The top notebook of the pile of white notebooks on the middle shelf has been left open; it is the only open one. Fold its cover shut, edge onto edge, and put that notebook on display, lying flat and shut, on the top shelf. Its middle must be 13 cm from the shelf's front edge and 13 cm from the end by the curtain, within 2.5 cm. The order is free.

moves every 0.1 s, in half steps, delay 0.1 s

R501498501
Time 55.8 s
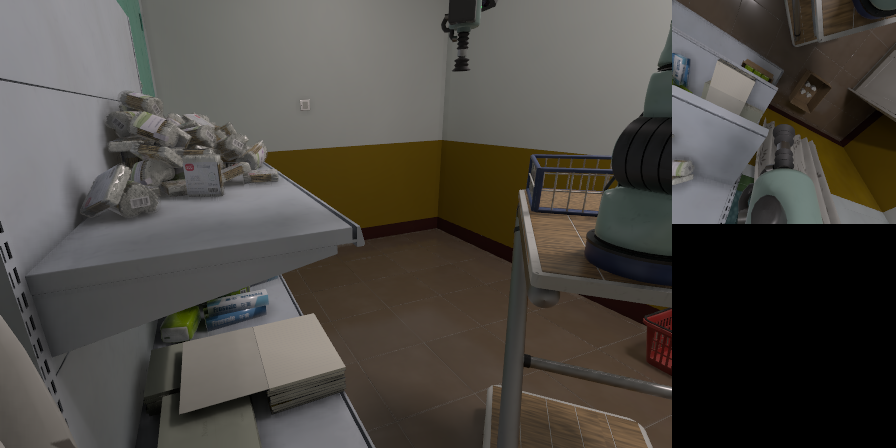C517 R545487387500600500592500461040e636416398

R501500501
R497504506503500500500
R492512514507500499500
R484522521513498496500
R476532530517496494500
R470542538521496493500
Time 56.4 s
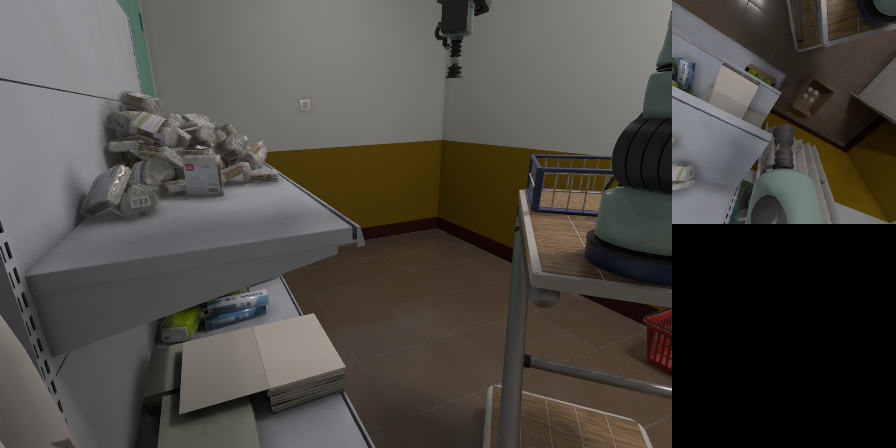C517 R543490389502600505592501461040e632416397

R466550545524494490500
R463560554524490487500e421508489
R459570561523488486500e412514500
R458580571523486483500e400520510
R460590571521482482500e398528520
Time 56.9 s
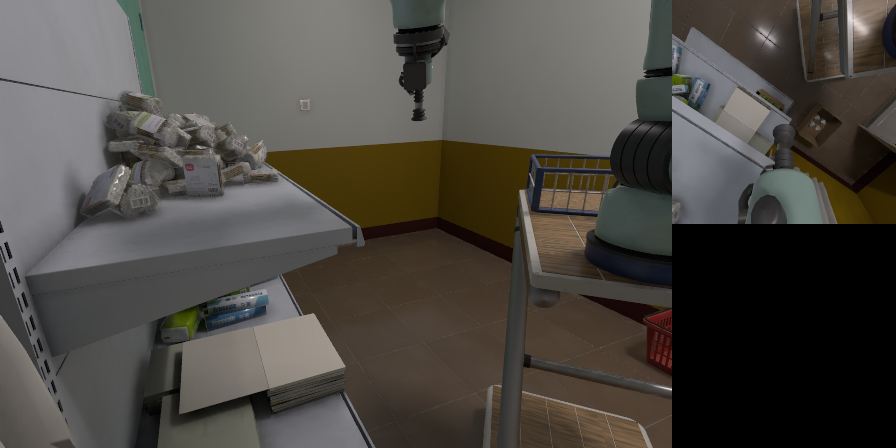C517 R532506402511596527595498468040e612418393

R465598572517480480500e397534535
R470606572511478480500e398542551
R476614569506476480500e402550567
R482620564499474482500e410558582
R489624557493472484500e422564595
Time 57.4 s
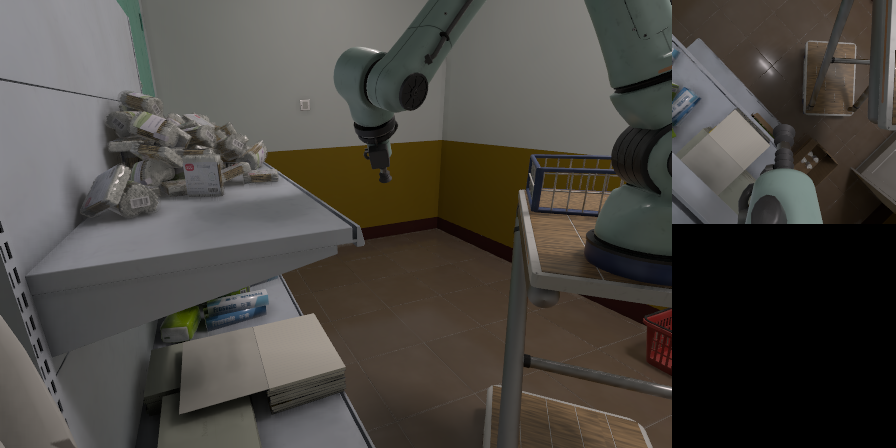C517 R522538423523587543597480488040e578432410

R496622547487474487500e436570606
R499618535482474493500e452574613
R501612524477476497500e469578616
R506600514475478500500e483580616
R503588506470482504500e499580612
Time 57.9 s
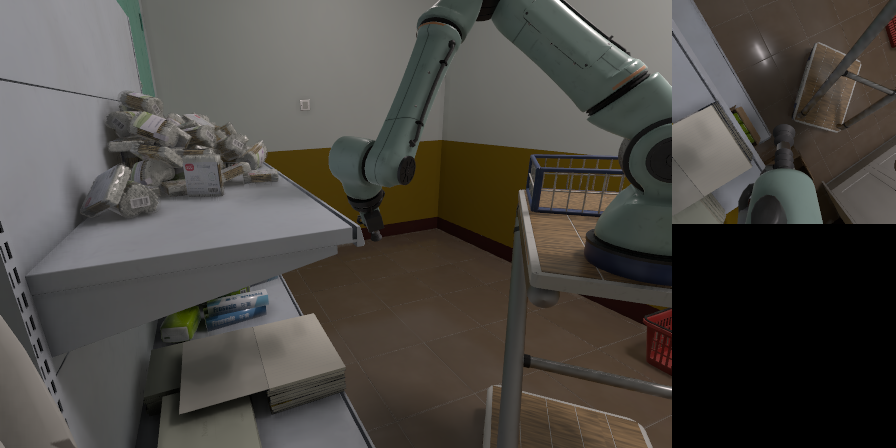C517 R520568433522590536595472513040e566449434

R501576499472484509500e510578606
R499560493473486513500e520574596
R496546490475490514500e527568586
R496534490477492514500e530564575
R494524492480494514500e530556564
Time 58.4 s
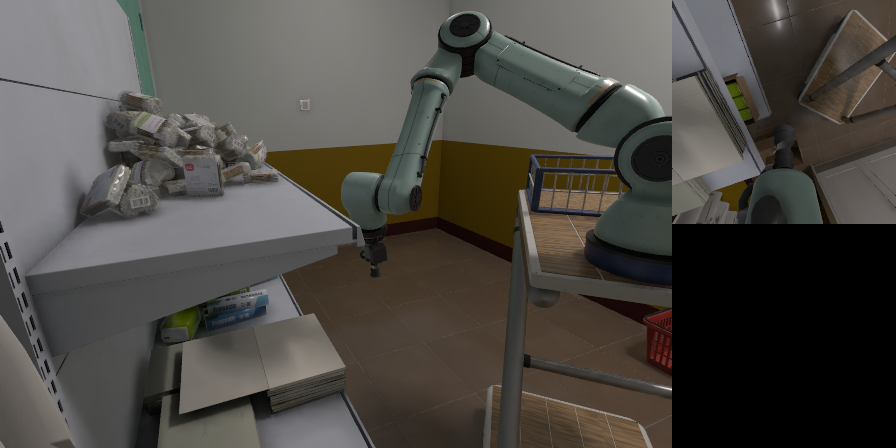C517 R519589432510599513593486534040e571474466

R494516494483496511500e528546551
R496510496487496510500e523536537
R497504497492498508500e517524525
R500500497e510512513
R501498499499500501500
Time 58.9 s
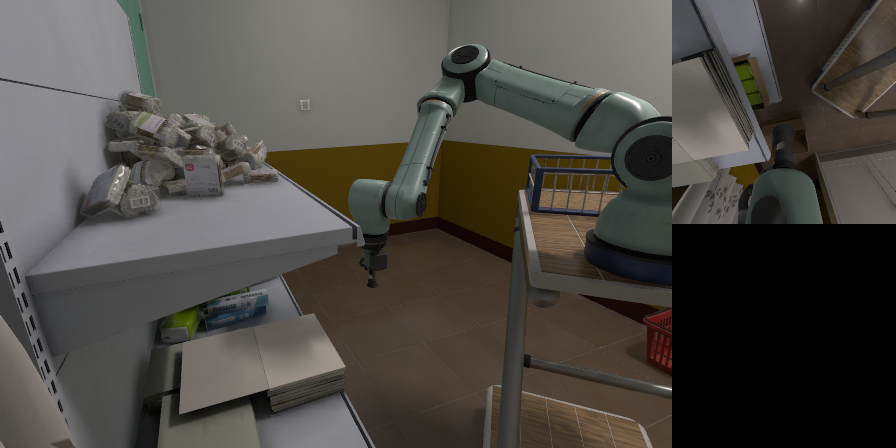C517 R517593431500600500593499538040e576482475

hold
hold
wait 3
R504496501
hold
R503498500
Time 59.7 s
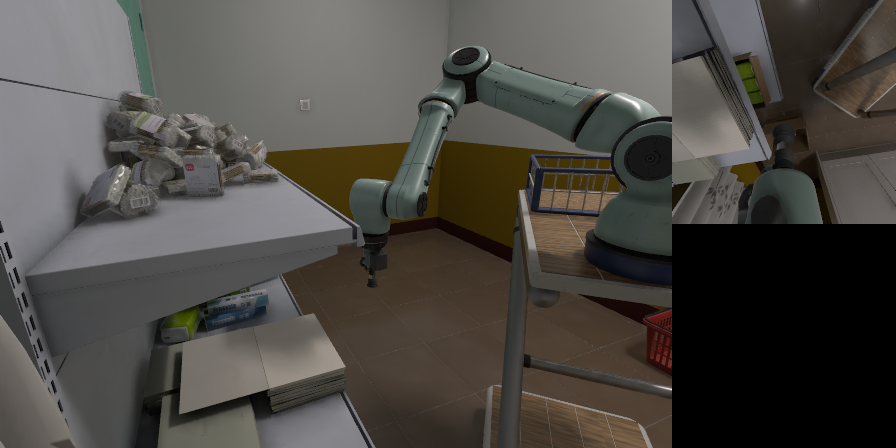C517 R518592431500600500593500538040e576482475

hold
R503498500500500500460
R497502497
R487512493
R470528487
R450542482
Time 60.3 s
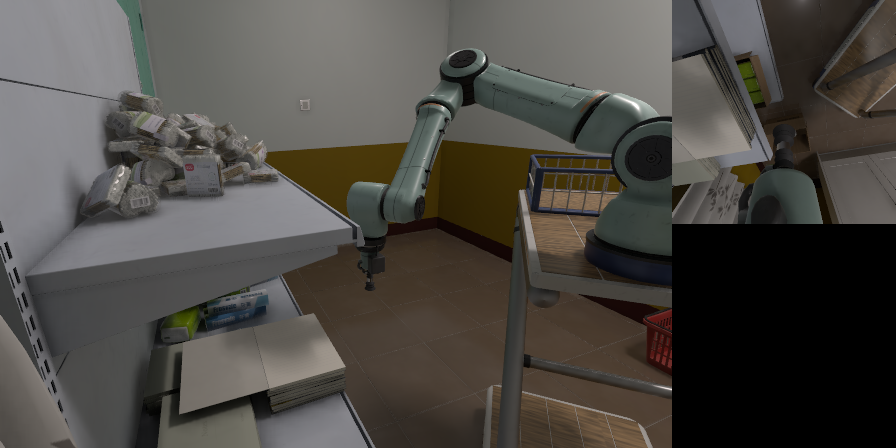C517 R515595429501600500593499538000e575483474

R436554473e443564477
R428560470e438574472
R421554466e438568460
R412542463e438562452
R414528465e443552449
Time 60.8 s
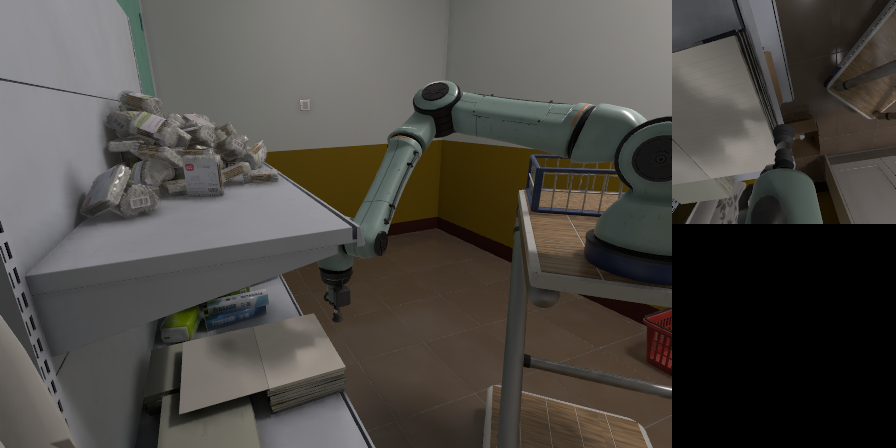C517 R493611420501600500593499538000e555504464

R419516468e452542449
R438514475e465536459
R465520484
R484520493
R496518499
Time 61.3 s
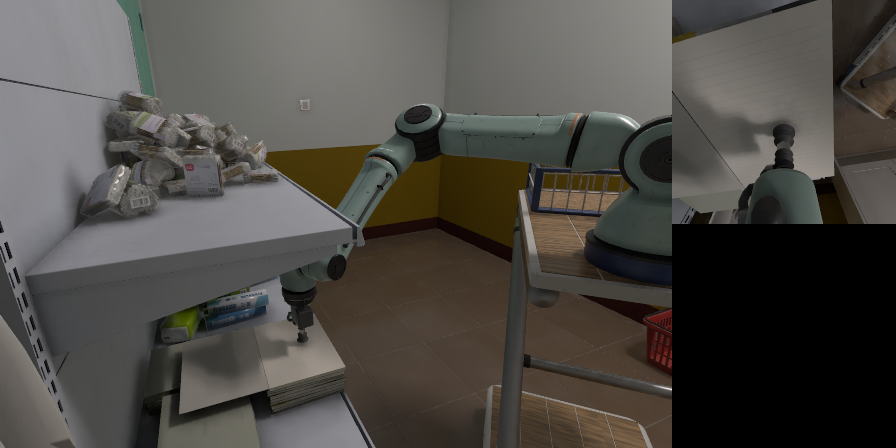C517 R478617414501600500593499538000e546513454

R500510500
hold
R501502501
R501496501
R504490501
R507482501
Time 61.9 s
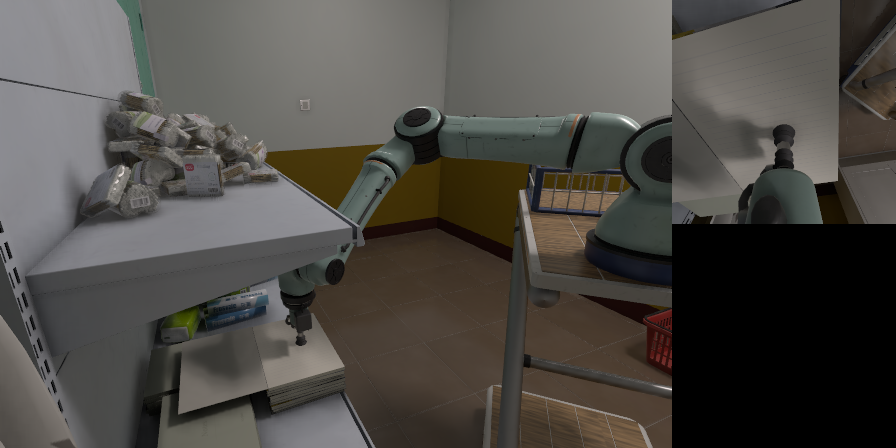C517 R478617414501600500593499538000e546513454

R511478503
R513482504
R511488503
hold
hold
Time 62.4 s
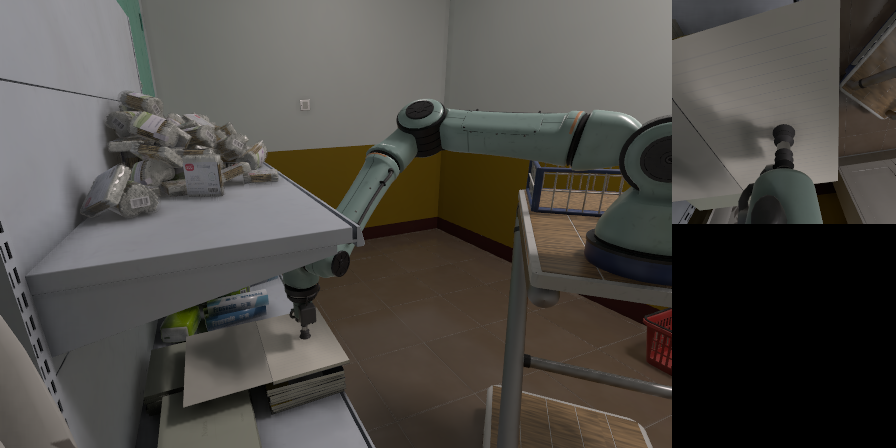C517 R480614415500600500593499538000e548510455

R504496501
R514496503e510498513
R530494504499498501500
R557492508499488501500
R582490514500478500500e538468541
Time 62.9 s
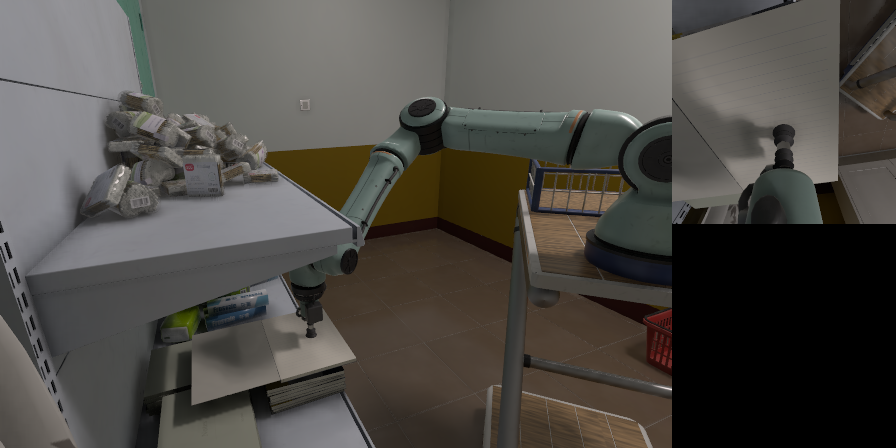C517 R485613416500600500592500540000e549509458

R592488515500464500500e544466544
R593486514500452500500e545464540
R589476513500446500500e544458535
R582464508500446500500e545450528
R571448506499446499500e542440520
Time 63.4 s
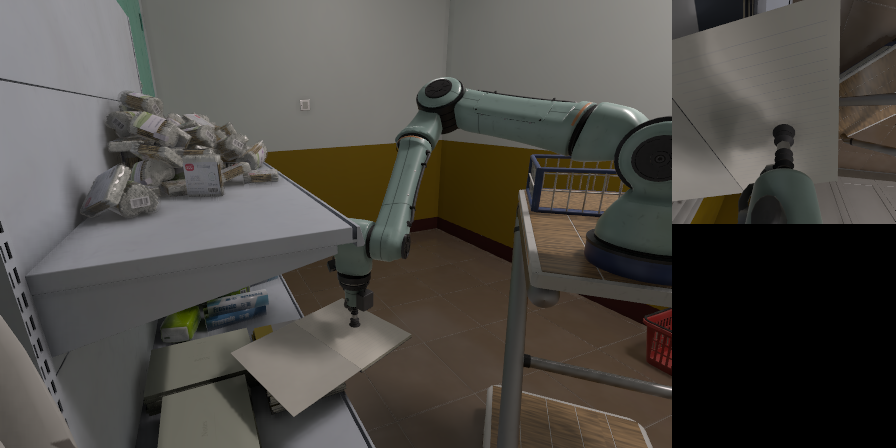C517 R511608420500600500564500577000e563495470

R559436503499444499500e541432510
R544424499500444500500e538428501
R530416493500446500500e535426493
R517414491500446500500e533428487
R510412490500446500500e533432484
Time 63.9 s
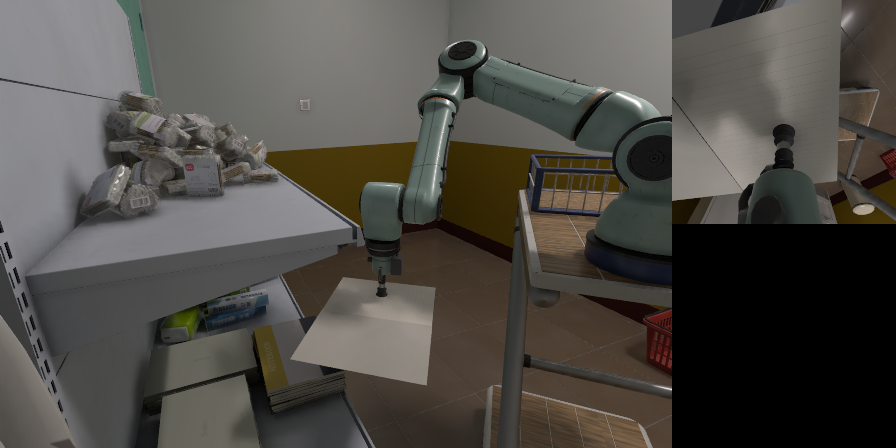C517 R522590419500600500521500598000e572480471

R507410487500446500500e534438486
R506410489499446499500e537444489
R506402489499448499500e541446490
R506394486500454500500e545448489
R506390486500470500500e548448486
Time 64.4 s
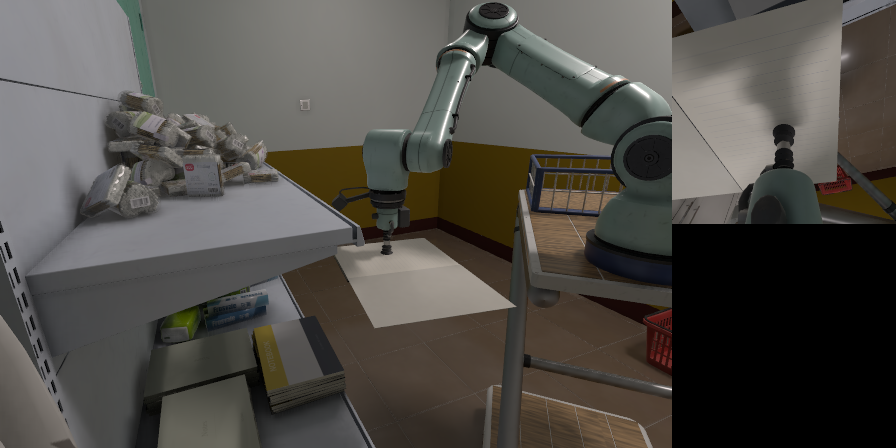C517 R524564416500600500471500596000e583462467

R506386486500486500500e548448483
R507384484e548450480
R503386483
R482394476
R458410466
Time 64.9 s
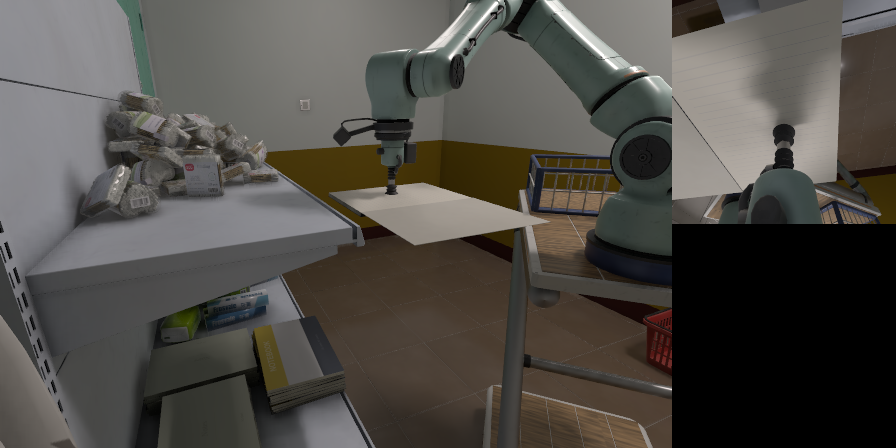C517 R524533411499600500461500592000e596448462

R428442456
R407474452
R397494453e400540468
R397502453
R395504452
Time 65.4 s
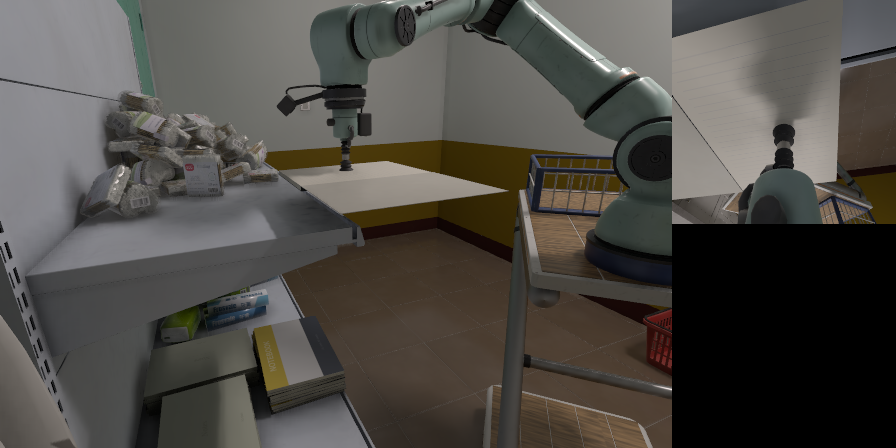C517 R501523399501600500461500592000e580450453

R397504451
R398504452
R401506455
R412514460e428558442
R428522468
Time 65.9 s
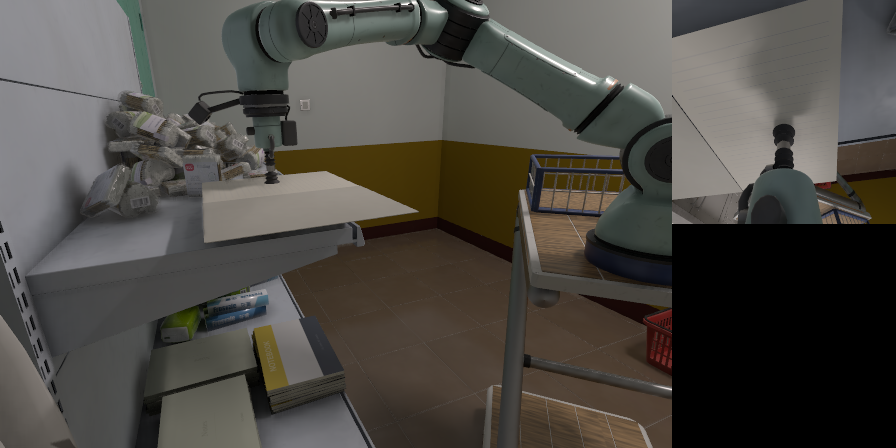C517 R473525385501600500461500592000e555463437

R455528480
R480530492
R496524499
R500516500
hold
